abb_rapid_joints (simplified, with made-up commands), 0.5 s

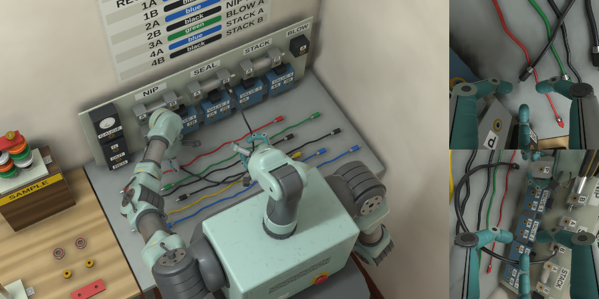R joints -11 16 -14 124 18 -51 43, 465 -163 141, 88 24 -42, 47 -23 85, 41, tips 0 -29 132, 25 15 133, -24 14 132. L joints 51 1 -57 53 67 -99 73, 586 33 45, 11 0 -99, -99 -1 -11, 42, tips 0 29 133, 25 -15 133, -25 -15 133. Torso joints 510. Base. Camera -372 326 1761, 45 -23 -86, -47 -88 -1
T_ROB_R: MoveAbsJ [-11.5,16.5,-14.1,124.2,17.9,-50.6,42.6], v10, fine, tool0;
T_ROB_R: g_MoveTo 41.1;
T_ROB_R: Set_thumb [0.0,-28.6,132.5];
T_ROB_R: Set_index [25.0,14.5,132.7];
T_ROB_R: Set_middle [-24.2,14.3,132.3];
T_ROB_L: MoveAbsJ [51.0,1.4,-56.8,53.5,67.5,-99.5,72.5], v10, fine, tool0;
T_ROB_L: g_MoveTo 41.9;
T_ROB_L: Set_thumb [0.0,29.0,132.9];
T_ROB_L: Set_index [24.7,-14.5,133.0];
T_ROB_L: Set_middle [-25.2,-14.7,132.7];
Set_torso [509.7];
Set_base [0.0,0.0,0.0];

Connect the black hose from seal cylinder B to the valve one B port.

T_ROB_R: MoveAbsJ [-11.4,16.5,-14.1,124.3,18.0,-50.7,42.6], v10, fine, tool0;
T_ROB_R: g_MoveTo 40.8;
T_ROB_R: Set_thumb [0.0,-29.4,132.4];
T_ROB_R: Set_index [25.1,14.5,132.6];
T_ROB_R: Set_middle [-24.3,13.6,132.3];
T_ROB_L: MoveAbsJ [51.9,1.0,-57.2,51.9,69.4,-100.1,72.1], v20, fine, tool0;
T_ROB_L: g_MoveTo 42.1;
T_ROB_L: Set_thumb [0.0,28.9,132.8];
T_ROB_L: Set_index [25.3,-14.4,133.2];
T_ROB_L: Set_middle [-25.1,-14.5,132.6];
Set_base [0.1,0.2,0.0];
